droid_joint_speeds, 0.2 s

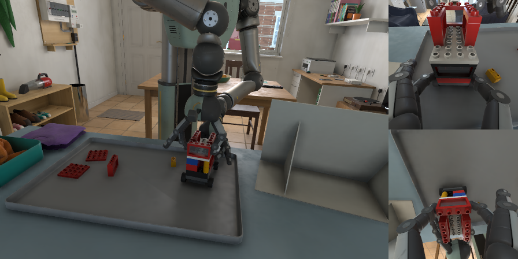R joints 95 46 -116 94 -68 2 -85, 531 -307 130, -2 -1 -100, -74 -68 2, 56, tips 0 -37 144, 23 87 141, 0 37 146, -23 89 140. L joints 16 9 -76 88 19 -27 107, 452 -221 48, 62 -65 -43, -74 -67 -7, 58, tips 0 40 145, 23 -77 145, 0 -36 147, -23 -78 145. Torso joints 786. Base. Camera 984 -638 410, -76 52 -38, 54 84 6

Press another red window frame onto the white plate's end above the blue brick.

[0.06, 0.03, 0.03, 0.07, -0.07, 0.02, 0.03, 0.67, 0.000, 0.000, 0.000, 0.000, 0.000, 0.000, 0.000, 0.000, 0.000, 0.000, 0.000, 0.000, -0.01, 0.01, -0.01, 0.02, 0.01, 0.00, -0.01, 0.66, 0.000, 0.000, 0.000, 0.000, 0.000, 0.000, 0.000, 0.000, 0.000, 0.000, 0.000, 0.000, 0.000, 0.000, 0.000, 0.00]
